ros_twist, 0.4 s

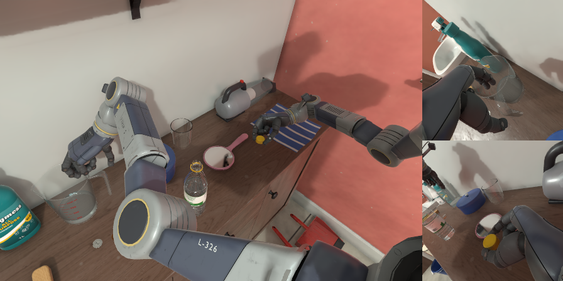R 493 -260 84, -24 88 -42, 96 26 0, 14, tips 15 25 124, 15 64 125, 7 45 62, -10 43 56, -22 41 51. L 679 240 162, 0 0 -100, -33 -94 0, 67, tips 15 -6 124, 24 -89 126, 7 -88 125, -10 -40 66, -21 -39 60. Camera 192 341 696, 47 -53 -70, -70 -71 7

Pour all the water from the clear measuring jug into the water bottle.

right_twist: {linear: {x: 0.000, y: 0.000, z: 0.000}, angular: {x: 0.00, y: 0.00, z: 0.00}}
right_gripper: {position: 0.001}
right_thumb: {thumb_x: 0.000, thumb_y: 0.000, thumb_z: 0.000}
right_index: {index_x: 0.000, index_y: 0.000, index_z: 0.000}
right_middle: {middle_x: 0.000, middle_y: 0.000, middle_z: 0.000}
right_ring: {ring_x: 0.000, ring_y: 0.000, ring_z: 0.000}
right_little: {little_x: 0.000, little_y: 0.000, little_z: 0.000}
left_twist: {linear: {x: -0.001, y: 0.001, z: -0.030}, angular: {x: 0.00, y: 0.00, z: -0.02}}
left_gripper: {position: 0.068}
left_thumb: {thumb_x: 0.000, thumb_y: 0.000, thumb_z: 0.000}
left_index: {index_x: 0.000, index_y: 0.000, index_z: 0.000}
left_middle: {middle_x: 0.000, middle_y: 0.000, middle_z: 0.000}
left_ring: {ring_x: 0.000, ring_y: 0.000, ring_z: 0.000}
left_little: {little_x: 0.000, little_y: 0.000, little_z: 0.000}
